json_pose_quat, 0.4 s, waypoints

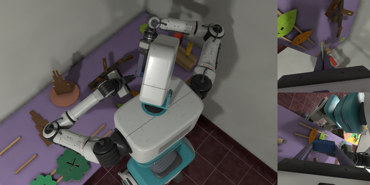R 341 -158 238, -32 47 -82, -32 76 56, 89. L 369 -114 182, 24 -74 -63, 91 -5 41, 3. Base. Camera -269 353 1422, 38 -31 -87, -60 -80 2
{"right": {"position": [0.341, -0.158, 0.238], "rotation": [0.111, 0.206, -0.932, -0.276], "gripper": 0.089}, "left": {"position": [0.369, -0.114, 0.182], "rotation": [0.404, 0.711, 0.557, -0.146], "gripper": 0.003}, "base": [0.000, 0.000, 0.000]}

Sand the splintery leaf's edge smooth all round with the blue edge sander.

{"right": {"position": [0.371, -0.127, 0.250], "rotation": [0.167, -0.154, -0.958, -0.172], "gripper": 0.079}, "left": {"position": [0.378, -0.113, 0.169], "rotation": [0.345, 0.604, 0.687, -0.210], "gripper": 0.000}}
